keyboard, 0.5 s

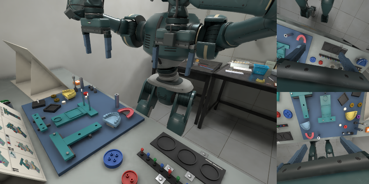R -157 120 567, 0 100 0, -80 0 60, 110. L 114 143 467, 0 100 0, 80 0 -60, 110. Base. Camera 1249, 1 46 89, 100 -3 0

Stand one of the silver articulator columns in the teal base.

R> d33 f81 w7 q1 x64
